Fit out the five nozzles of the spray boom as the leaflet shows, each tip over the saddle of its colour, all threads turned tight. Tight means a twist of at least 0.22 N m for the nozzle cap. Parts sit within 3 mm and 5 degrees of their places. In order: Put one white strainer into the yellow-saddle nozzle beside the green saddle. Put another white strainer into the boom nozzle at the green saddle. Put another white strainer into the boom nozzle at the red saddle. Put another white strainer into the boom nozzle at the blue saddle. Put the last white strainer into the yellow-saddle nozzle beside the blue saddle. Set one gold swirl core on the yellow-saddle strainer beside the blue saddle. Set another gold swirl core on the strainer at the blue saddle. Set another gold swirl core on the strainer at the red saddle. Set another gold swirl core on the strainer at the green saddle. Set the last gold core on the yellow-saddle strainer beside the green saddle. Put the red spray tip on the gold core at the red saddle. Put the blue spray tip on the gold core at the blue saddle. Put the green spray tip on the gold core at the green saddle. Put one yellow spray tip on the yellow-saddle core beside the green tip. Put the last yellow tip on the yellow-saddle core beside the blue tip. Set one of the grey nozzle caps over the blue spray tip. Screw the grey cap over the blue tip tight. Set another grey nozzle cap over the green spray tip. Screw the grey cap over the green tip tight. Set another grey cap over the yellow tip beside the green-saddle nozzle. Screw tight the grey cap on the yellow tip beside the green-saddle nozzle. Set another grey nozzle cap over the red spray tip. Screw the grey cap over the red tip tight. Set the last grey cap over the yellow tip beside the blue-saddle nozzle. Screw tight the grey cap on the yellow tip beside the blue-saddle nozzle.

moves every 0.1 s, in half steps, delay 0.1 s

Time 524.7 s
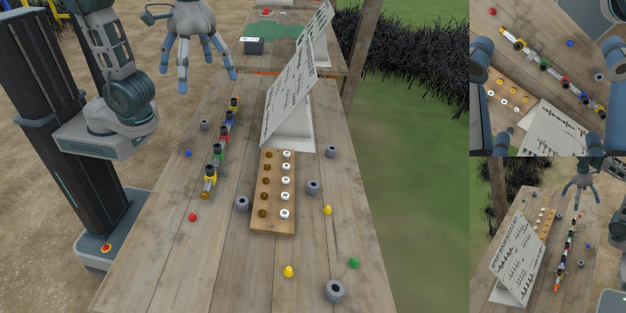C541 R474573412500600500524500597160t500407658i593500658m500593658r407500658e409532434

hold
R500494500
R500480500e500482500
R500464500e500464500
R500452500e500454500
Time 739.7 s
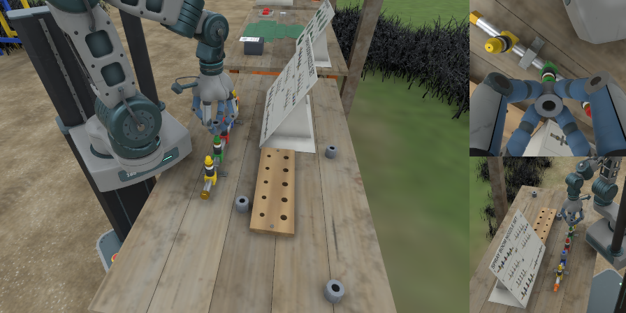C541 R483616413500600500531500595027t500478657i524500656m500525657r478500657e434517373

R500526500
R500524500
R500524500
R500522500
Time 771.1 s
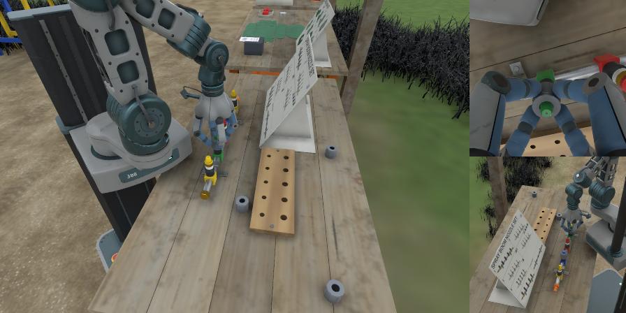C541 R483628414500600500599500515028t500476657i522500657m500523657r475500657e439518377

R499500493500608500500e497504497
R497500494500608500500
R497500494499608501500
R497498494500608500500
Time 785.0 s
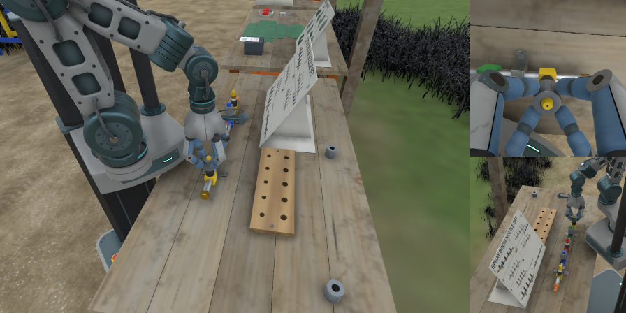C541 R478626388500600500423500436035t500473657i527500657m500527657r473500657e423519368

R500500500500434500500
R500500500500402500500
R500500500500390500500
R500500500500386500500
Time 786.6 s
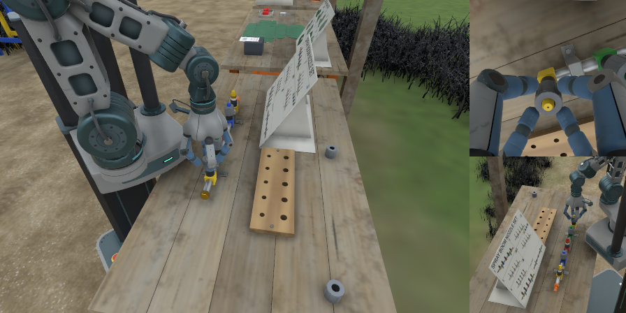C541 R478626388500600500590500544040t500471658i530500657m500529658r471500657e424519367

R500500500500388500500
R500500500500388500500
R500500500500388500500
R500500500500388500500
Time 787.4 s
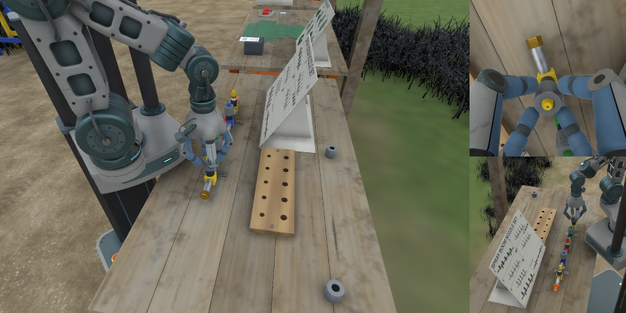C541 R479626388500600500461500592040t500471658i530500657m500529658r471500657e424519367

R500500500500388500500
R500500500500388500500
R500500500501386499500
R500500500501410499500
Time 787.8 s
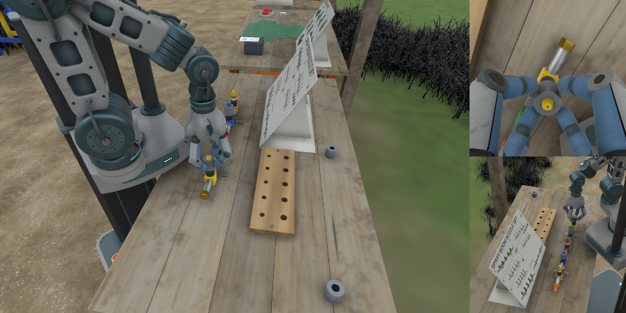C541 R479626388500600500404500526040t500471658i530500657m500529658r471500657e424519367

R499500499500454500500
hold
R500500500
hold
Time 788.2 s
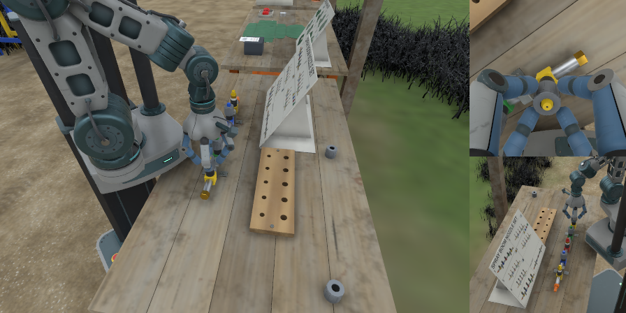C541 R479626388500600500400500496040t500471658i530500657m500529658r471500657e424519367

Rt500505500i495500500m500494500r505500500
hold
Rt500505500i495500500m500494500r505500500
Rt500501500i495500500m500497500r501500500
Ri495500500m500499500
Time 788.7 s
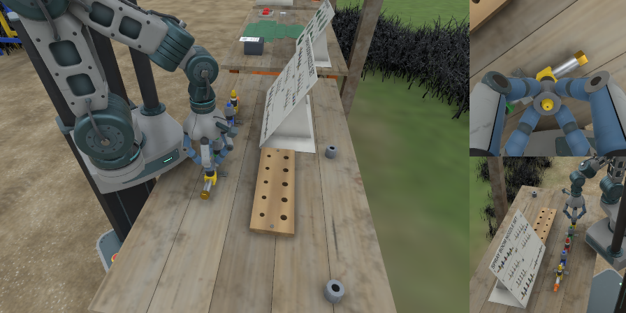C541 R479626388500600500400500496031t500475658i525500658m500525658r474500658e424519367

Rt500504498i496500498m500493497r506500498
Rt500510496i489500494m500486493r514500494
Rt500512495i486500493m500483492r517500493
R500500500500508500500r516500493
R500498500500544500500
R500498500500586500500i486500494m500483493r516500493
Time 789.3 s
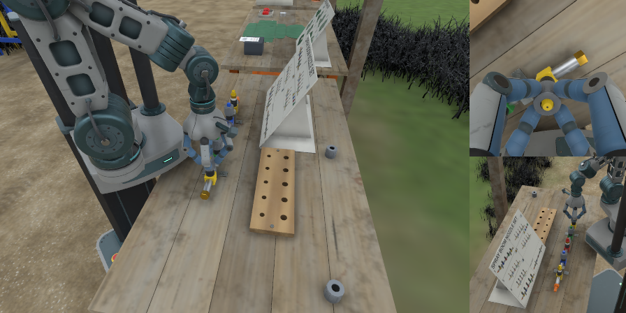C541 R479626388500600500400500498029t500476657i523500657m500524657r475500657e424519367

R500500500500608500500t500511495i485500493m500482492r517500492
R500500500499612499500t500513494i483500491m500480490r520500490
R500500500499612499500t500514494i481500490m500478489r522500489
R500500500500614500500
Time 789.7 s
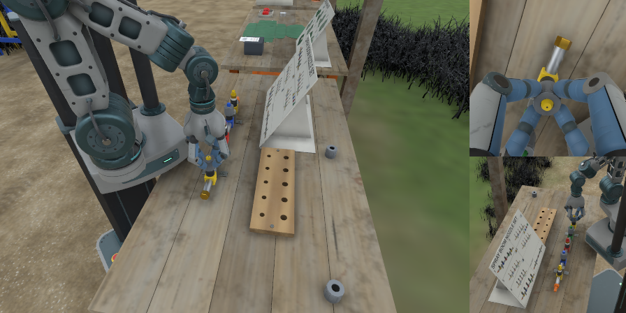C541 R478626388500600500428500569028t500476657i523500657m500523658r475500657e424519367

R500498500500614500500
R501498499500612500500
R501500499500612500500
R501498499500614500500
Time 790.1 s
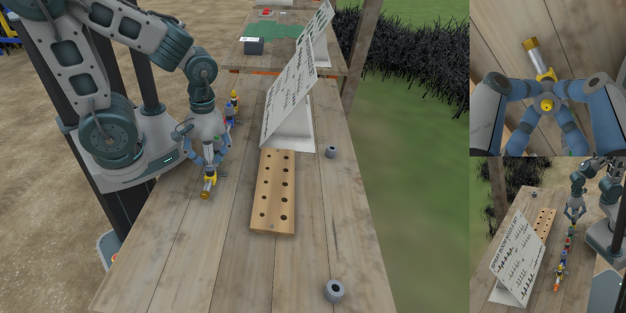C541 R478626388500600500500500600028t500477657i523500657m500524658r476500657e424519367

R501498499500614500500
R501500499500614500500e498502510
R501500499500612500500
R501498499500612500500
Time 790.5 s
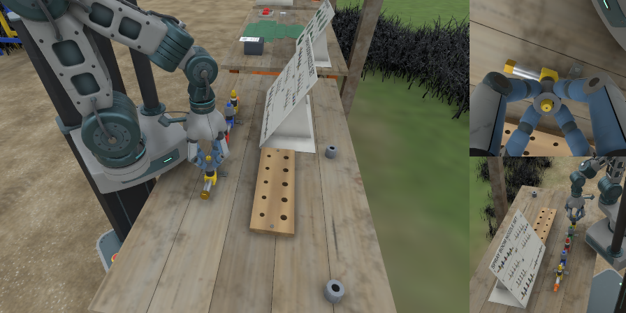C541 R478626389500600500572500569028t500476657i523500657m500523658r476500657e423519368

R500498497500612500500
R500500497500614500500
R500500497500614500500e497500508
R500498497500614500500e495502510
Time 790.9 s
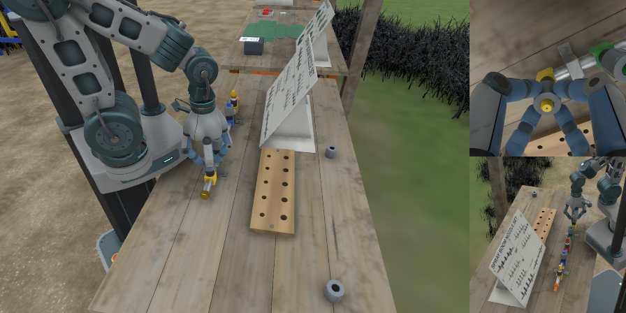C541 R479626389500600500600500496028t500476657i523500657m500523658r476500657e424519368

R500498497500614500500e494502511
R499500499500612500500e494502511
R499500499500612500500e493502513
R497498497500612500500e491502514
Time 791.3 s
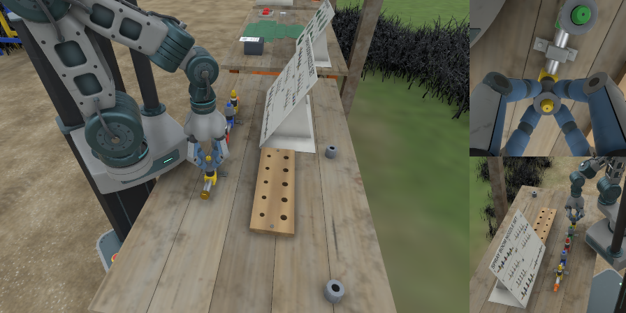C541 R479626389500600500566500425028t500476657i523500657m500523658r476500657e423520368

R499498499500614500500e506490495
R499500499500614500500e501492501
R497500500499614499500e501494499
R499500501499612501500e494502503
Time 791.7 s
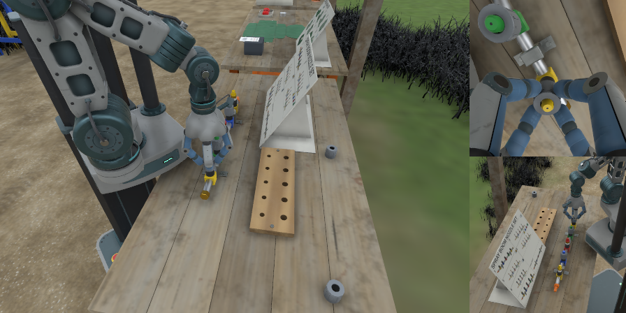C541 R479626388500600500492500400028t500476657i523500657m500523657r476500657e424519368

R497498500501612499500e497500497
R499500499500606500500e496500501
R497498500500568500500e499498499
Re499500501
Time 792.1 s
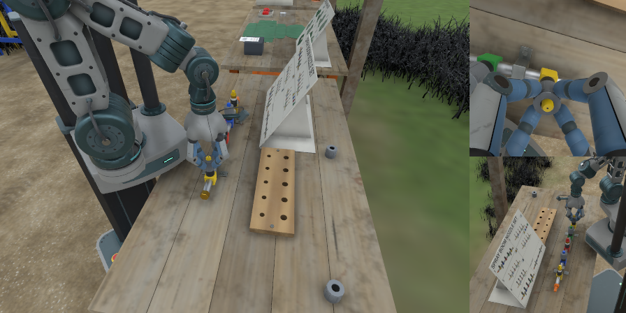C541 R479626388500600500426501433028t500476657i523500657m500523657r476500657e424519368

R499498501500504500500e499500499
Re478518523
Rm499478489e478518523
Rm499478489e478518523
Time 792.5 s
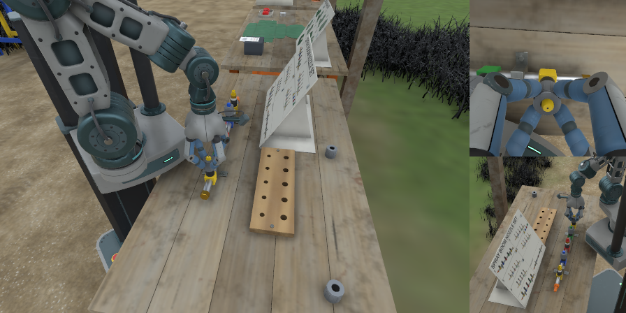C541 R479626388500600500422500437028t500476657i523500657m500523658r476500657e424519368

Rm499478489
Rm499478489
Rt500507497i490500496m499489495r511500495
Rt500501500i501500500m500501500r501500500
Rt500498500i502500500m500502500r498500500
Rt500496500i504500500m500504500r496500500
Rt500496500
hold
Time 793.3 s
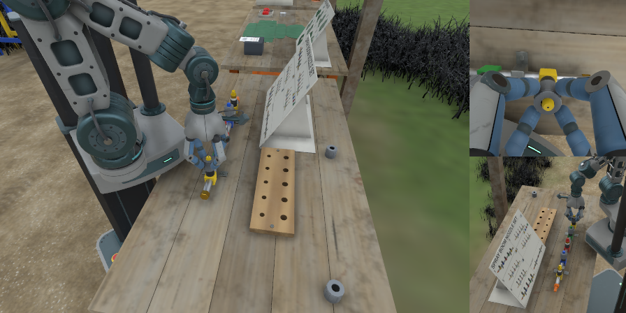C541 R478626388500600500422500437036t500472658i527500657m500527658r472500657e424519368

Rm500502500
Ri501500500
R501500499500476500500i501500500
R501500499500434500500i501500500
R500500500500402500500i501500500
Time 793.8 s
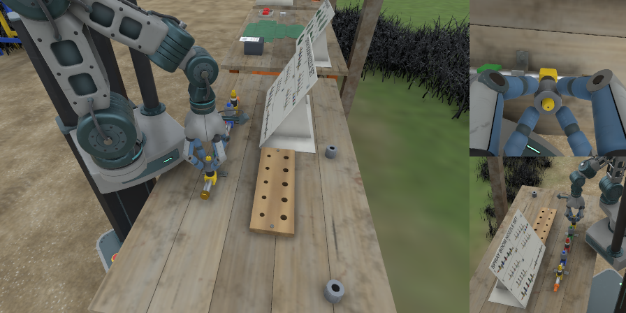C541 R479626388500600500431500428039t500471658i528500657m500529658r471500657e424519368

R500500500500388500500
R500500500500386500500
R500500500500388500500
R500500500500388500500
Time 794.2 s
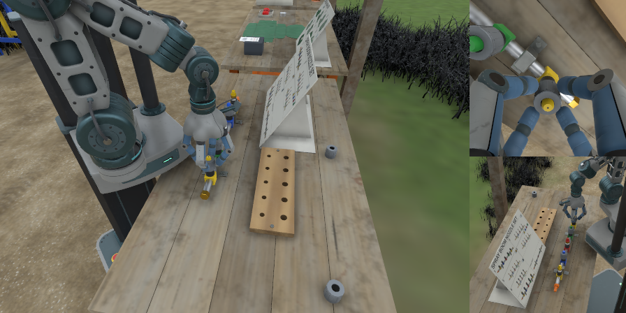C541 R479626388500600500502500400039t500471658i529500657m500529658r471500657e424519368

R499500499500388500500
R500500500500388500500
R500500500501386501500
R500500500501386501500
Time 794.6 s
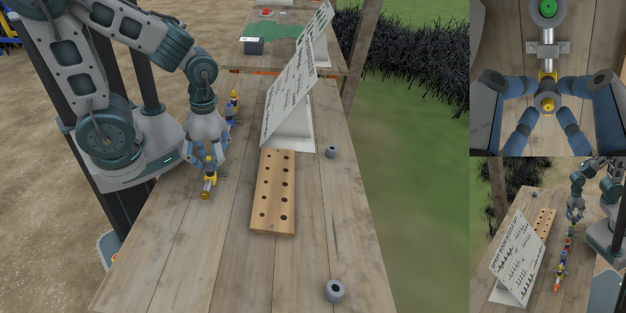C541 R479626388500600500573500432039t500471658i529500657m500529658r471500657e424519368

R500500500500388500500
R500500500500388500500
R500500500500388500500
R500500500500388500500
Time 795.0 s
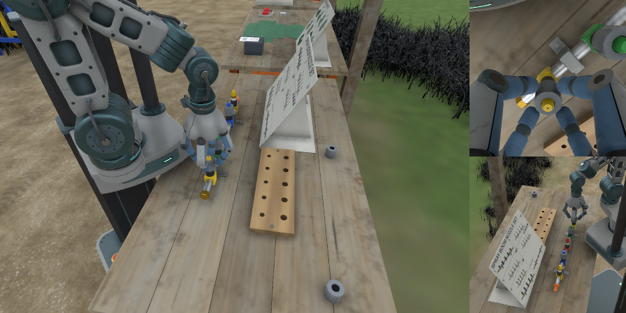C541 R479626388500600500600500496039t500471658i529500657m500529658r471500657e424519368

R500500500500386500500
R500500500500386500500
R500500500500388500500
R500500500500388500500
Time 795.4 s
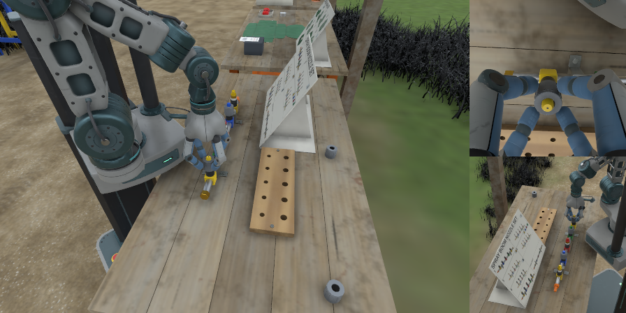C541 R479626388500600500565500576039t500471658i529500657m500529658r471500657e424519368

R500500500500388500500
R500500500500388500500
R500498500500388500500
R499498499500386500500
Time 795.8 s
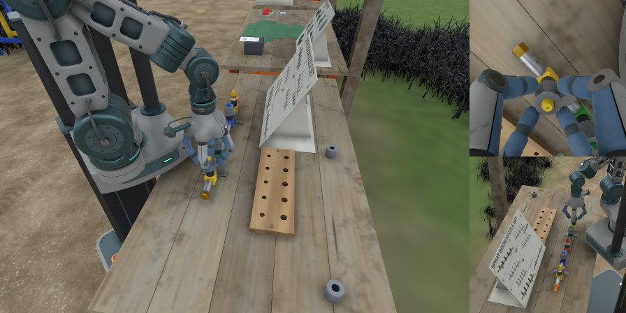C541 R479626388500600500490500600039t500471658i529500657m500529658r471500657e424519368

R500500500499386499500
R500500500499388499500
R500500500500388500500
R500500500500388500500
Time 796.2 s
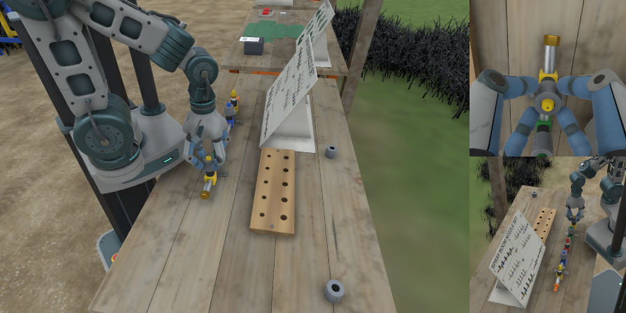C541 R479626388500600500421500562039t500471658i529500657m500529658r471500657e424519367

R500500500500388500500
R499500501500412500500
R499500499500454500500
hold
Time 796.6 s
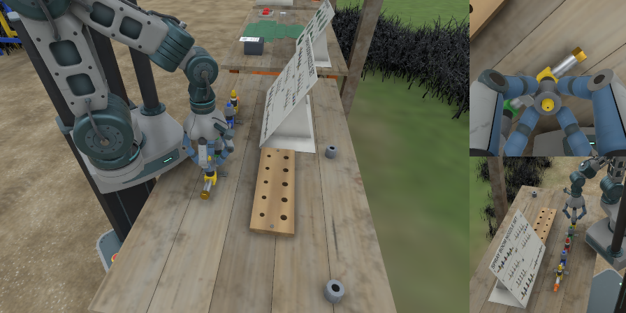C541 R479626389500600500400500498039t500471658i529500657m500529658r471500657e424519367

R500500500
hold
Rt500506500i496500500m500494500r505500500
hold
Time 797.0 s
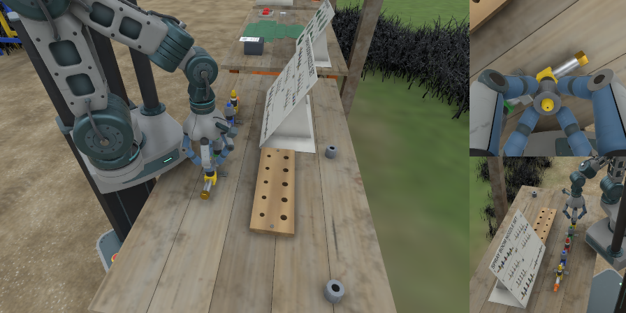C541 R479626388500600500400500496039t500471658i529500657m500529658r471500657e424519367

Rt500506499i496500500m500494499r505500500
Rt500501499i496500500m500499499r502500500
Ri496500500r500500499
Rt500504499i497500499m500494498r505500498
Rt500510496i489500495m500486494r514500494
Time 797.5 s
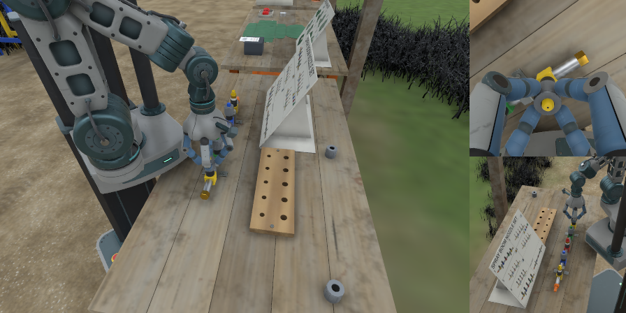C541 R479626388500600500400500496030t500476658i524500658m500525658r475500657e424519367

Rt500512495i486500493m500483493r517500493
R500500500500506500500
R499498499500544500500
R499498499500586500500m500484493
R500498500500608500500t500512495i485500493m500483492r517500492
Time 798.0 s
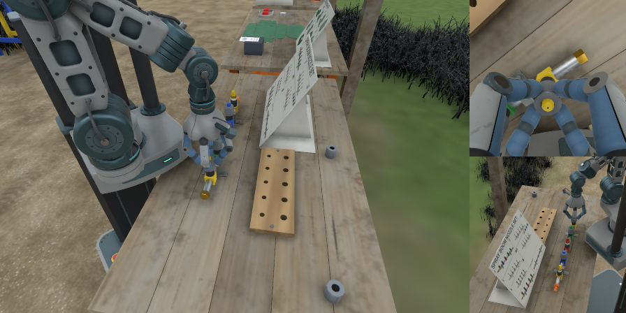C541 R479626388500600500401500516028t500477657i523500657m500524657r476500657e424519367

R500498500500612500500t500513494i483500492m500481491r519500491
R500500500500612500500t500514493i481500490m500479489r521500489
R500498500500612500500m500478489
R500498500500614500500r521500490e496504507
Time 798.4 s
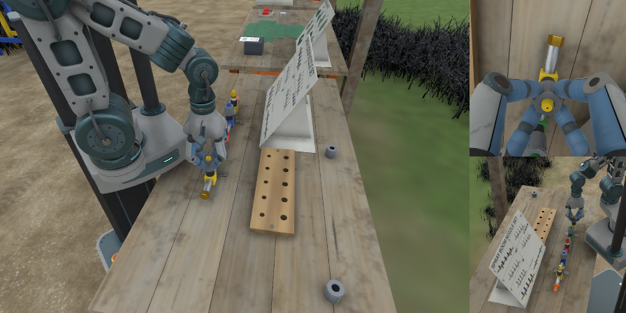C541 R479627388500600500435500576028t500477657i523500657m500523657r477500657e424519368

R500498500500614500500t500514494
R500498500500612500500
R500498500500612500500
R500498500500612500500
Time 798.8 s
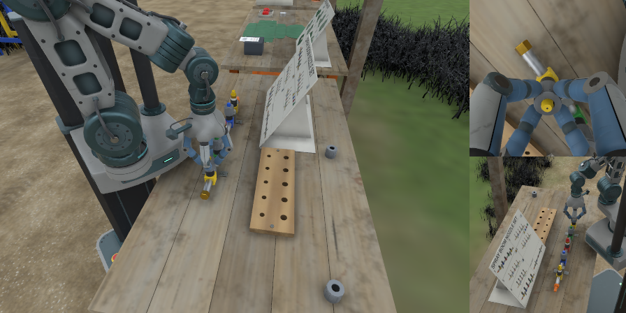C541 R479627388500600500519500598027t500477657i523500657m500523657r477500657e424519368

R500498500499614501500
R500498500500614500500
R500498500500612500500e497500508
R499498499500612500500e494502508
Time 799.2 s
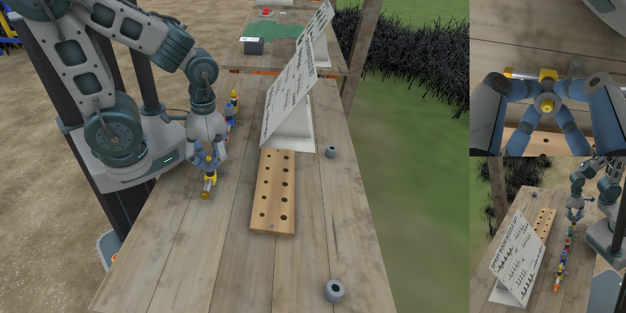C541 R479627388500600500584500554027t500477657i523500657m500523657r477500657e424519368

R499498499500612500500e495502510
R499498499500614500500e494502511
R499498499500614500500e494500511
R499498499500612500500e493502513
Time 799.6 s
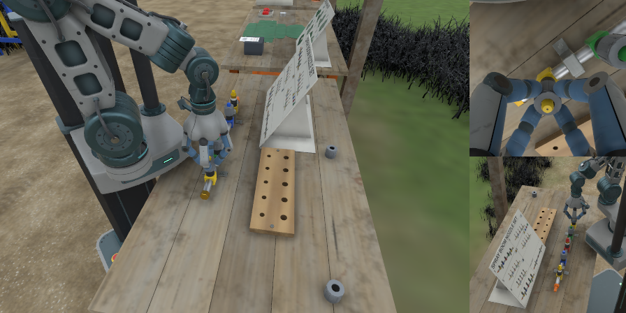C541 R479627388500600500597500476027t500477657i523500657m500523657r477500657e424520368

R499498499500612500500e493502513
R499498499499614499500e504492496
R499498499499614499500e504492499
R499498499501612499500e501494499
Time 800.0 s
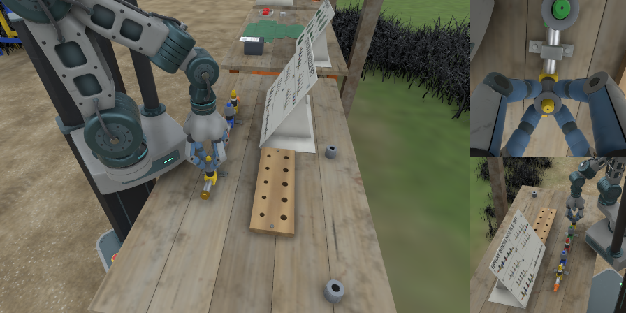C541 R479627388500600500550500414027t500477657i523500657m500523657r477500657e425519368

R500500500500612500500e497502500
R499498499500612500500e499502499
R499498499500614500500e497502500
R499498499500614500500e499498499
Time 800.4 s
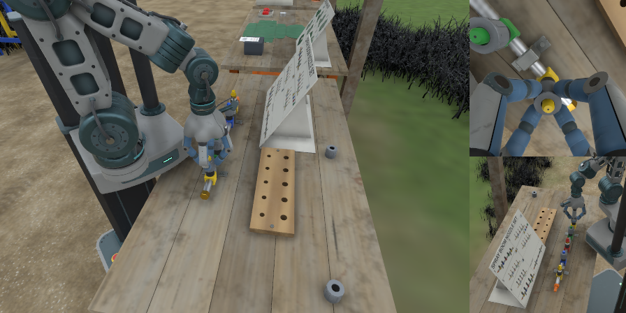C541 R479627388500600500473500404027t500477657i523500657m500523657r477500657e424519368

R499500499500606500500e499500501
R499498499500568500500e499500499
Re474522525
R499498499499504499500e497502500
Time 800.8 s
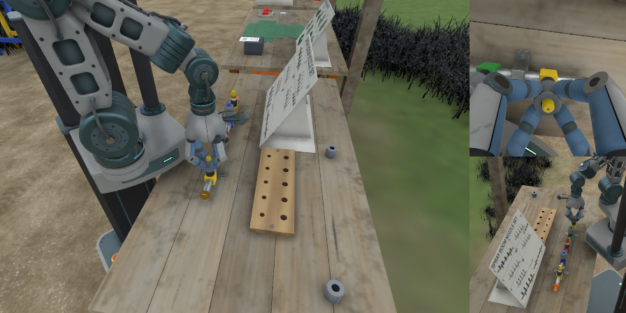C541 R479627388500600500423500436027t500477657i523500657m500523657r477500657e425519368

Ri481500490m499479490e474522528
Re475520526
R499498499500500500500e478520526
hold
